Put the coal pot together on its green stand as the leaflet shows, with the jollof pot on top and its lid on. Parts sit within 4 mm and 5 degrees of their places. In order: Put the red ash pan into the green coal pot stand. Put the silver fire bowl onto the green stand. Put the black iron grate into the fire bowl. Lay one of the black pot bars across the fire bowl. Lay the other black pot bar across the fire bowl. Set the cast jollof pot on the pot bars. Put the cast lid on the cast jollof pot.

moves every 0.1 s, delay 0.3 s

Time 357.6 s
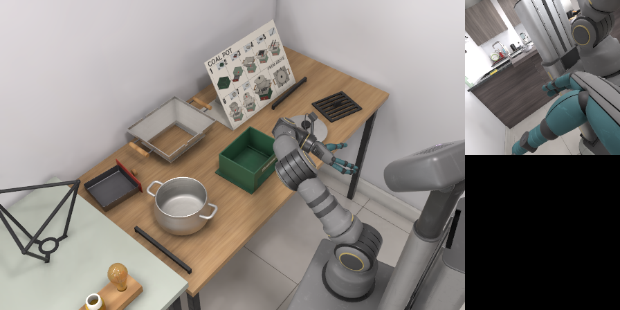C546 R587781515595527515514504401080t513490603i518589604m503590605e538737463

hold
R500497500
R500491500e500491500
R500482500e500482500
R500473500e500474500
R500467500e501470499
R500468500e501470499
R500469500e501471500
R500473501e500473500
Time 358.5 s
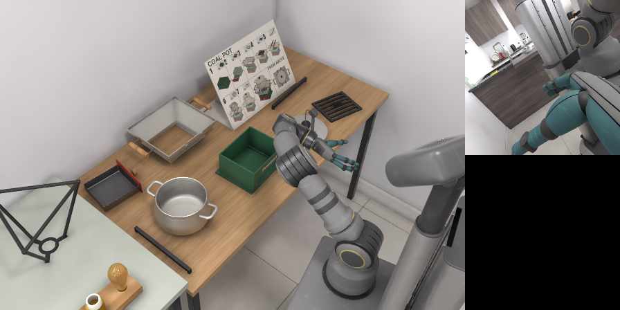C546 R587775515595527515514504401080t513490603i518589604m503590605e538733463

R500474501e500474500
R500479501e499476501
R500486500e498483501
hold
hold
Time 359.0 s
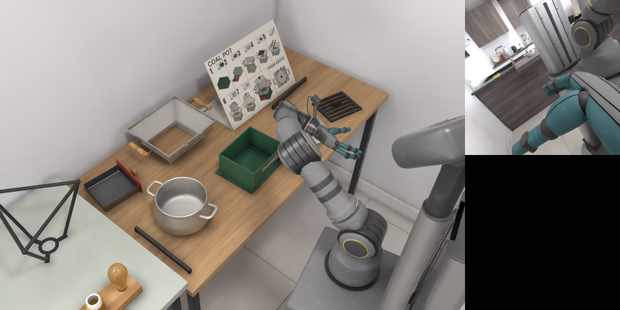C546 R587763515595527515514504401080t513490603i518589604m503590605e539720462

hold
hold
B504498499
B511494496
B521489492
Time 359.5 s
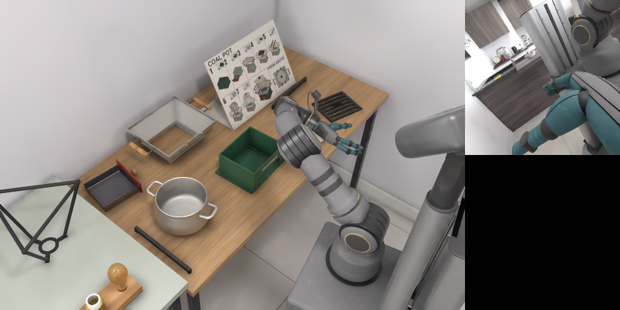C546 R587759514595527515514504401080t513490603i518589604m503590605e538716463

B531484489
B540479486
B547475483
B553472480
B558469478
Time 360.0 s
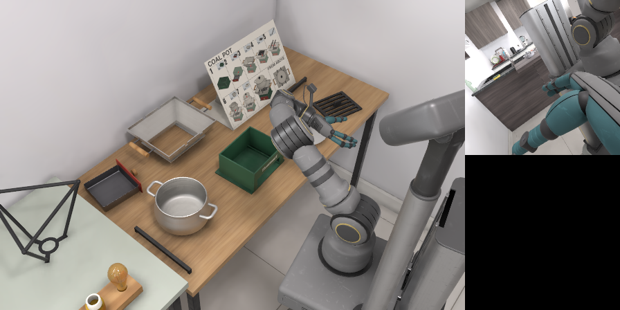C546 R584759523595527513512504401080t513490603i518589604m503590605e534716471

B561467477
B563466477
B563467477
B561468478
B558469479
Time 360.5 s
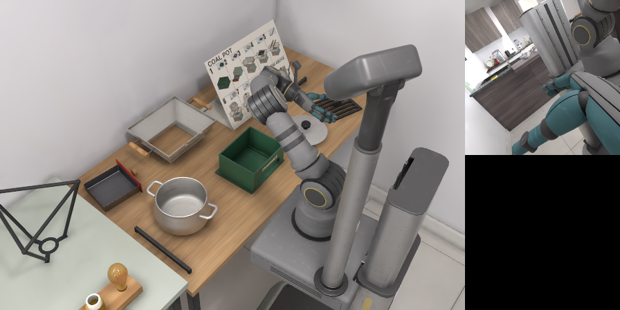C546 R573759552596527505504504400080t513490603i518589604m503590605e521716501

B553472481
B547475483
B539479485
B530484488
B521489492
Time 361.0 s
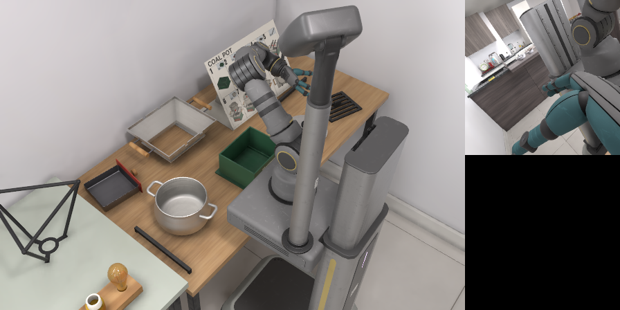C546 R565759582596527498497504400080t513490603i518589604m503590605e508716536

B511494496
hold
hold
hold
hold
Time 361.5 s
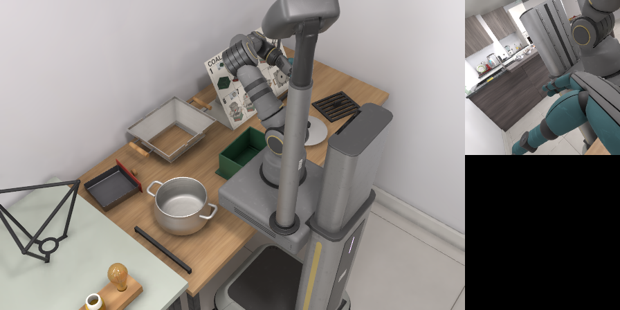C546 R562759594596527495494504400080t513490603i518589604m503590605e504716552

R499501501
R493509501503501504500t500506501i500494501m500494500
R485519501506502508500t500511501i500489501m500488500
R476530502510503513500t500512501i500488501m500488500
R469537503512503516500t500512500i500489500m500488500
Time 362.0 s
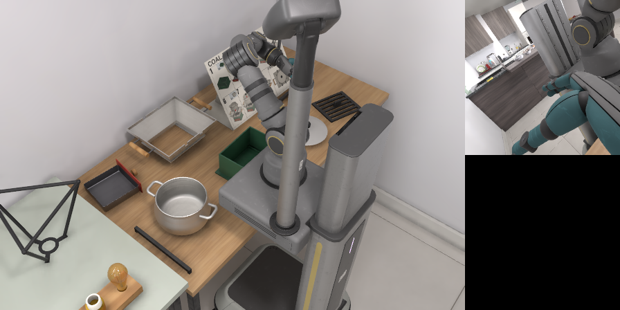C546 R563759593596527495494504400080t513490603i518589604m503589605e504716552

R464541503514504517500t500511500i500489500m500488500
R461541503514505518500t500512500i500490500m500488500
R458540503514506519500t500512500i500489500m500488500
R456538504514507519500t500511500i500488500m500488500e497501498
R453536504513508519500t500510500i500488500m500488500
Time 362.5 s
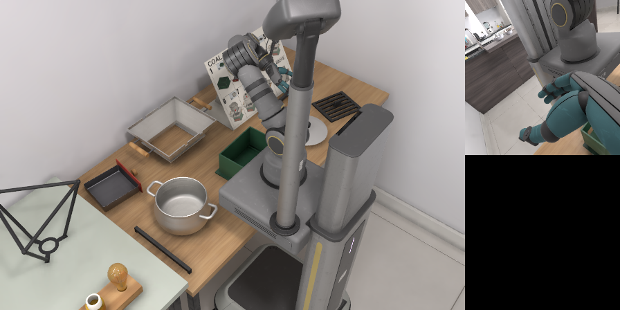C546 R551774594589546497487518402049t513508605i518570606m503570605e504716552

R451534504513508519500t500509500i500493500m500495500
R449531504512509519500t500504500i500495500m500496500
R447529504512510519500t500500499m500499500
R445526503511511519500t500505498i500495498m500496499
R444524503510511519500t500502500i500500499m500499500
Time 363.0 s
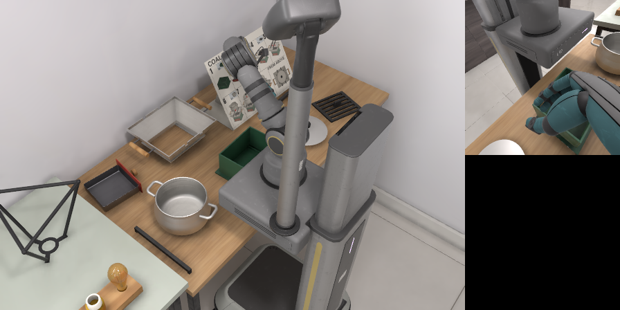C546 R531791595573568500471531409019t513523605i518554606m503555606e503717552

R443521503509512519500i500501500
R443519503508513519500e497501499
R442516503508513518500
R442513503507514518500
R441510503506514518500
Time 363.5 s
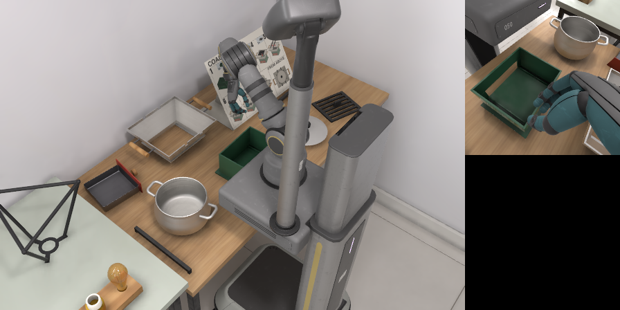C546 R507802597553585501448533421014t513526604i518552605m503553605e503716551

R442507503505515519500
R442504502504515518500
R443502502503516518500
R444499502502516518500
R445498502501516518500e498502499
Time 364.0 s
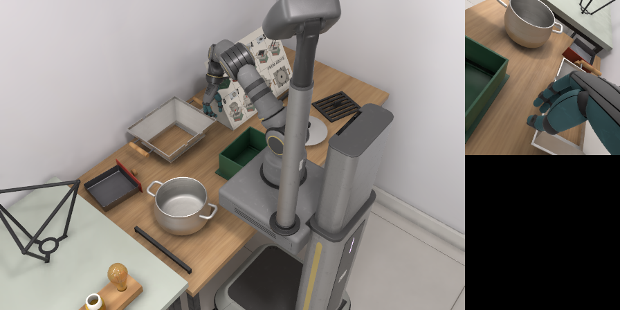C546 R481807598529596500426523437014t513526605i518553605m503553605e501717551

R447499503500517518500e496504500
R450505502499516517500
R461522502499513513500
R474538501500509509500
R487543501
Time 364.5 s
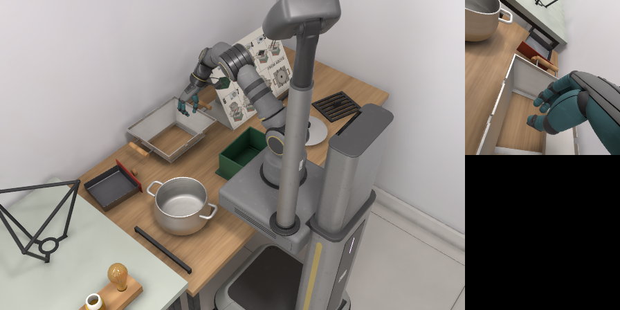C546 R456807598504600498410503457014t513526605i518553605m503553605e501718551

R494537500
R499524500
hold
hold
hold
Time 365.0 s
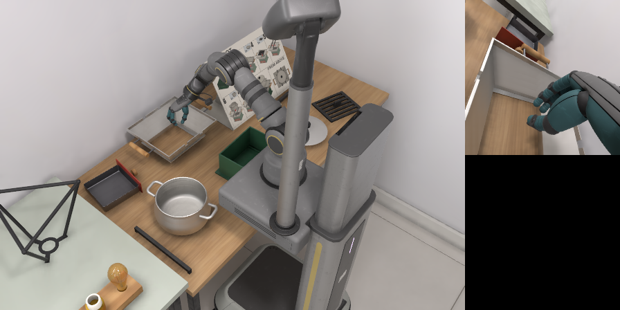C546 R447821599494600498406494467014t513526605i518553605m503553605e498726556

hold
R498510497
R496521493500500501500
R498533493
R501538495
R504541497
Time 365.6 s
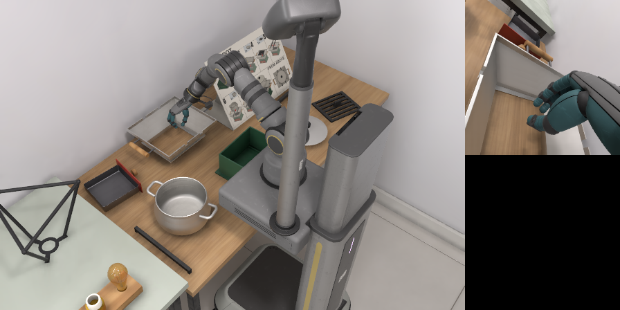C546 R447824598494600498406493467014t513526605i518553605m503553605e498728557

R506540498e496527508
R507534497
R510527497
R512516496
R515508494
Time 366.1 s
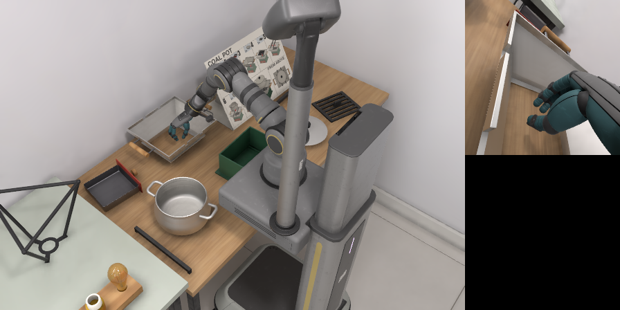C546 R447839596493600498406493467014t513526605i518553605m503553605e496737560

R519502493
R523501491
R527500490t503497501
R528500490
R526500491t505494502
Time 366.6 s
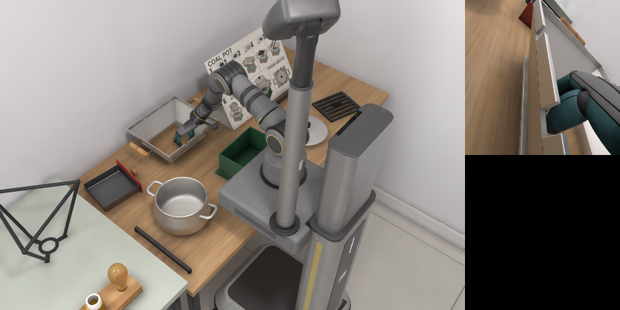C546 R452846594493600498406492467011t510528604i518553605m503553605e497740562

R523501492t505493502
R516501494499500499500t506492502
Rt506491502
hold
Rt505491501
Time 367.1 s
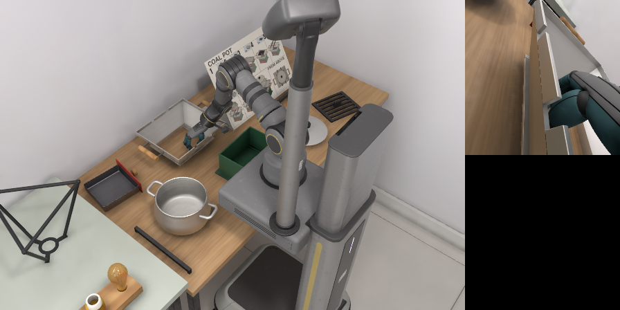C546 R462846591492600498406492467010t511530604i518553605m503553605e501735563

Rt504492501
hold
Rt502495501
hold
R500496501t501490500i500505500m500505500
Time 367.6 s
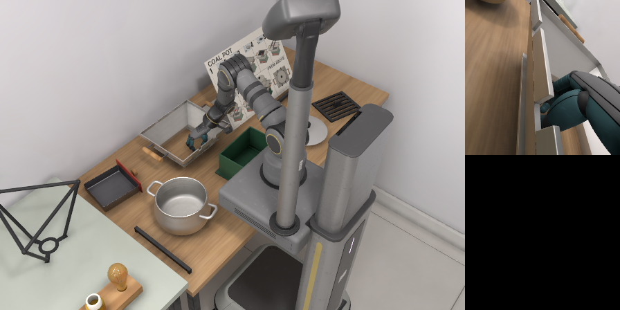C546 R464846590493600498406493466015t514525605i518553605m503553605e501735563

R495487503t501484500i500510500m500510500
R491473504t501477499i500515500m500513500
R489457504t501475497i500516500m500516500
R489446502t499490499e502465480
R487441499500499501500t498501500i500506500e502463476
R480445491499497501500t498507501
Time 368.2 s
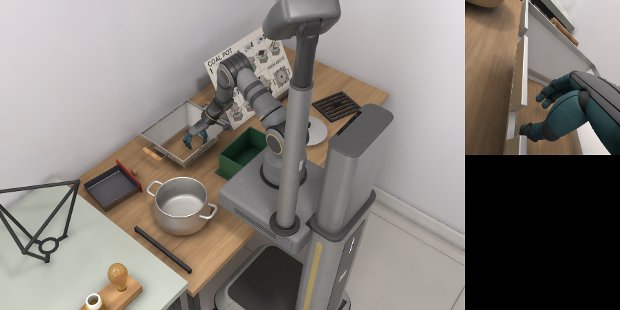C546 R462841591493600497406493467045t515506605i518565605m503564606e501733562

R468458482498495503500
R457472473497493503500
R450483468497491504500
R447489465497490504500
R447492465497490505500
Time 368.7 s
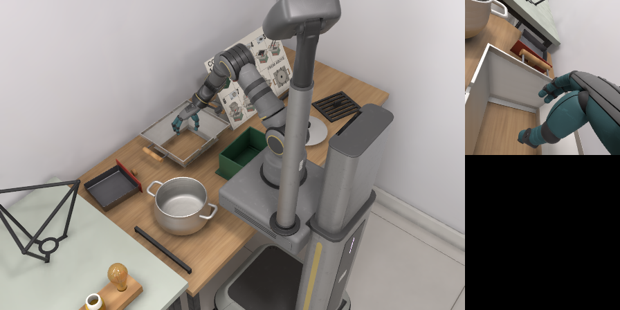C546 R453820587491600496407491463056t513504604i518573606m503573605e501719553

R447495465497491505500
R447498465498491505500e480515490
R447501465498491505500
R447507465497490505500
R450515467497490505500
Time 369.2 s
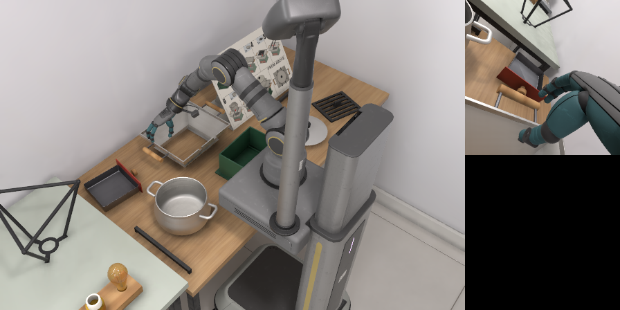C546 R431816573487599491414484451056t513505604i518573606m503573605e496720548

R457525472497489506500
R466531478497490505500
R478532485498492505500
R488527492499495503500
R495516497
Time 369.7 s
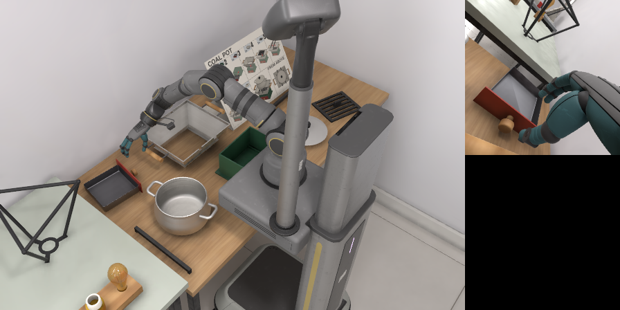C546 R410821558482597484424476440056t513505604i518573606m503573605e486732546

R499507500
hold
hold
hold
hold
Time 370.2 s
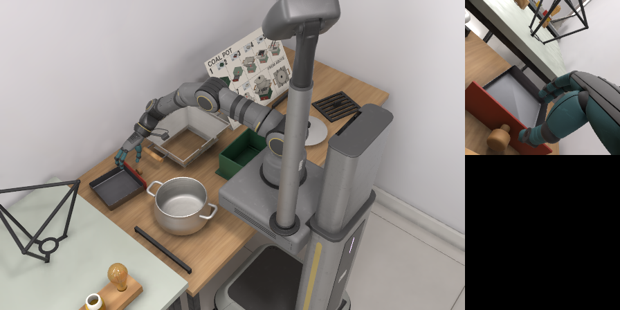C546 R405830555480596482428473436056t513505604i518573606m503573605e483745547

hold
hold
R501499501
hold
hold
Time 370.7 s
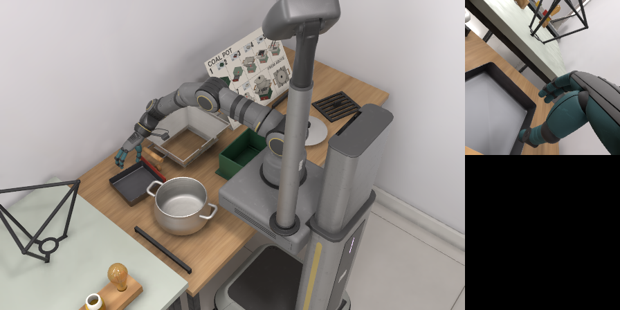C546 R405830555480596482428473436056t513505604i518573606m503573605e483745547

R500499501
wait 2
R503504490501500499500
R504509480503500497500
R505517471504500495500
R504524471504501495500
R502529477503501496500e491509487
R499530485502500498500
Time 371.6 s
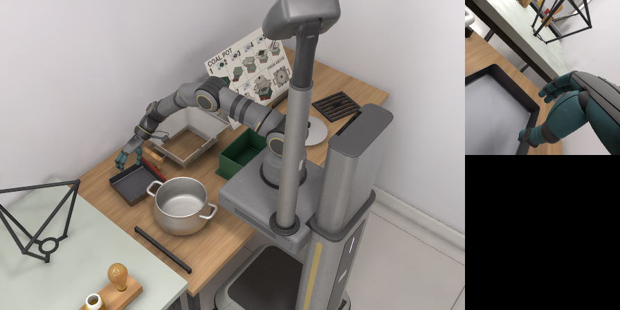C546 R406831552481597484428475435056t513505604i518573606m503573605e483744546

R496527490
R493522492
R490513491
R487506489
R483502484m500501500
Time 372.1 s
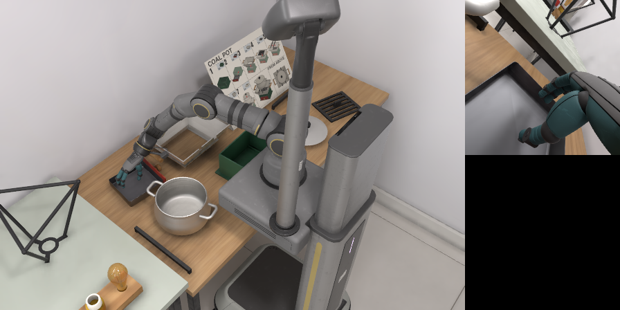C546 R406843544486598487427481435056t513505604i518573606m503573605e479747542

R479502480
R476502478m500502500
R476501478
R477501478m500502500
R478501480
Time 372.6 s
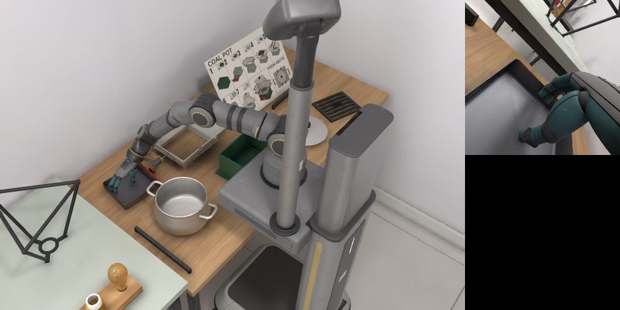C546 R399845538485598487427480435056t513505604i518573606m503573605e478753539

R483501484
R488501489
R495498495
R500495499
R505488504
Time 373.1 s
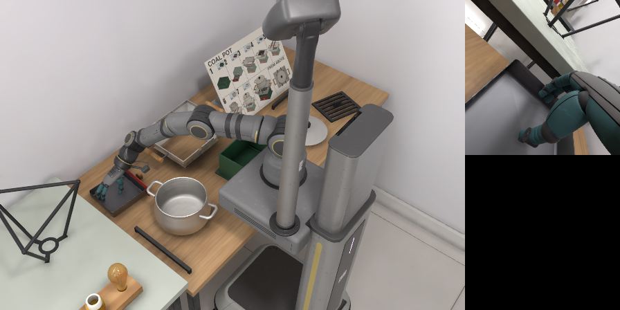C546 R390845530485598487427480435056t513505604i518573606m503574605e476761534

R509479508
R514469513m500499500
R520463518
R529462525499500501500e511450510
R536467530498500502500
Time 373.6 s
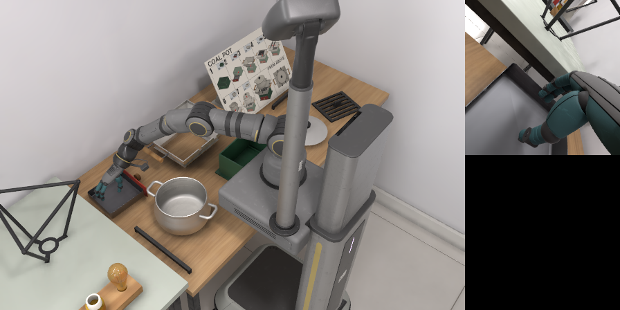C546 R391841530485598487427481435056t513505604i518573606m503574605e475758534

R540480533496500503500
R540493532496500504500
R534502527496500503500
R527504521497500503500
R516503513
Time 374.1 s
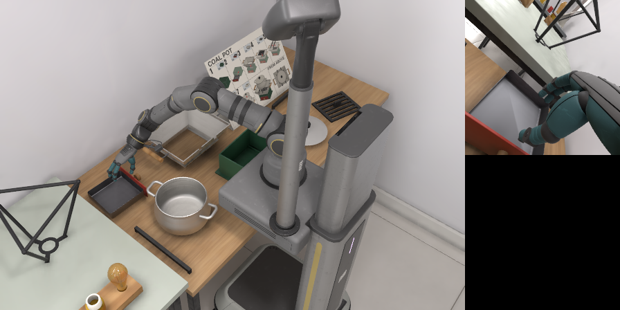C546 R403828541482597485427477436056t513505604i518573606m503574605e480738539

hold
R503500502
hold
hold
hold
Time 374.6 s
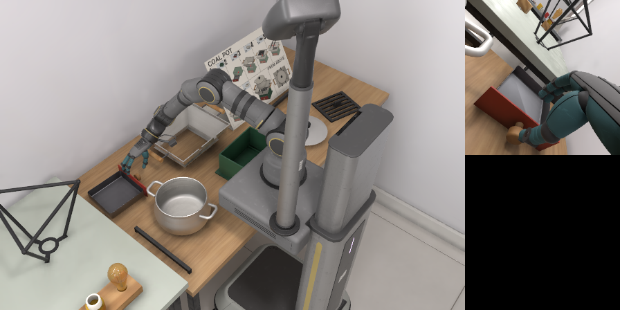C546 R412830548479596482428472436056t513505604i518573606m503574605e485736546

R497502502499497500500
R494506504499494500500
R493513505499493500500
R494517505500494500500
R496521503500496500500
R498522501
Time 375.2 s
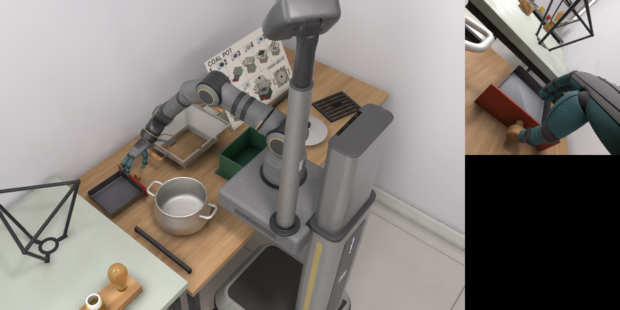C546 R411831549480596481430472434056t513505604i518573606m503574605e484738546

R500522501
R500519500
R501512501
R501506500
hold
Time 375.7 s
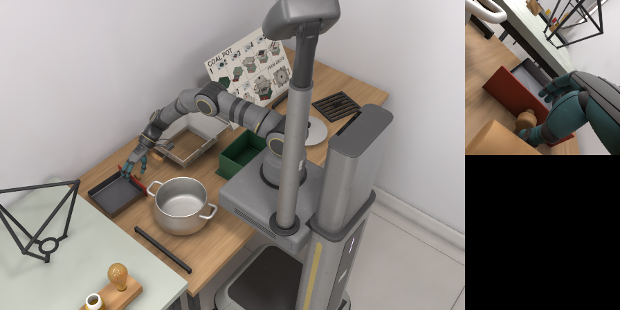C546 R409840549481596479433472431056t513505604i518573606m503574605e482749547

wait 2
Rt500503500i500498500m500497500
Rt500505500i500496500m500495500
Rt500505500i500496500m500495500
Rt500505500i500496500m500495500
Rt500505500i500495500m500495500
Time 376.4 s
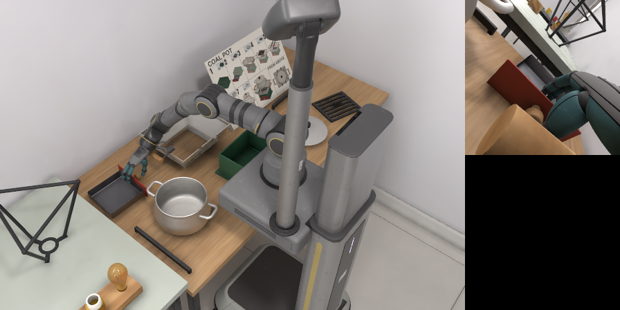C546 R409842549481596480433472431053t513506604i518572606m503572605e482752548

Rt500504500i500495500m500495500
Rt500504500i500495500m500495500
Rt500504500i500494500m500495500
Rt500504500i500494500m500495500
Rt500504500i500494500m500495500
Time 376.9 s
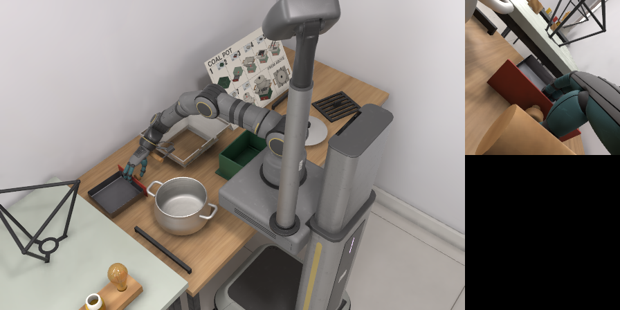C546 R409842549481596480433472431039t513513604i518565606m504564605e482752548

Rt500504500i500499500m500501500
Rt500507499i500495499m500498499
hold
Rt500507499i500493499m500495499
Rt500507499
Rt500508498i500493498
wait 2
Rt501510499i499493499
R500495501t501511498i499492499m500495499
R500486501
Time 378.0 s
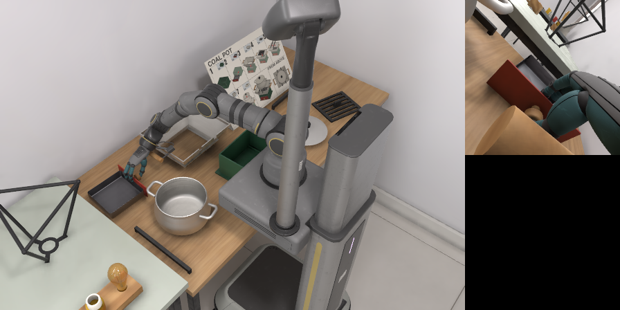C546 R409842549481596479433472431029t513517604i518559605m503559605e482752548

R500473501t501513497i500490497m500494498
R500459500500501500500t501515497i500490497m500494498e503464492
R501448501500503501500
R502437501500506501500t501518496i499488497m500493498
R510436507500510501500
R522440515499514501500t502520495i499487496m500492497
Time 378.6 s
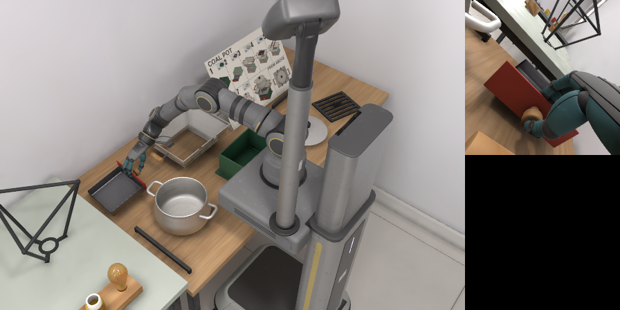C546 R409833550481596480433473431029t513517604i518558606m503559606e483746547

R536454525499518501500
R547470533499520501500t503522495i500486496m501492497
R554484538499521501500t503523494i500485496e532468503
R557491541499521501500e529475504
R557493541499521501500t502524493i499484495m500491497
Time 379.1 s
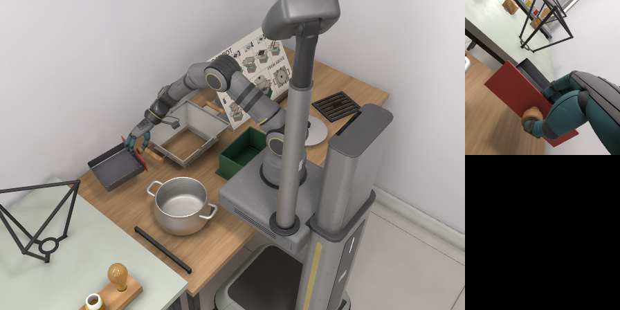C546 R417810555477596485422473444028t512517604i517558606m503559606e491722544

R557493542499521501500t502525492i499483494m500490496
R558494541499521501500t503526492i499482494
R558494541499520501500
R557494540499520501500
R555494540499520501500
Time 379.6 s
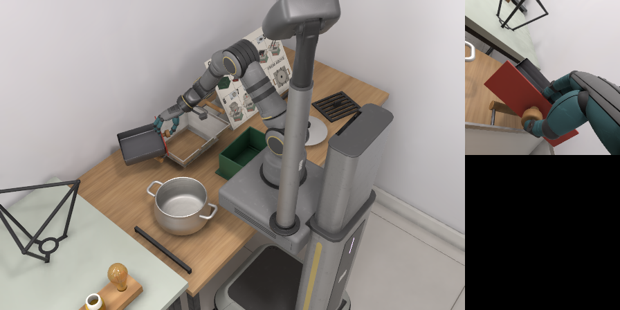C546 R440807572473596492408472471028t513518604i518558606m504559606e504710545

R551494537500519501500
R545494533500517501500
R537495526500514501500
R528496520500511501500
R519497514500507501500
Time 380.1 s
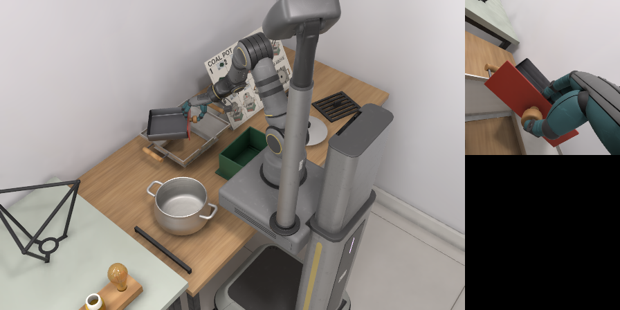C546 R463805589471596500404471499028t513518604i518558606m504559606e514705547

R510498507500504501500
hold
hold
hold
R500498500500500502500
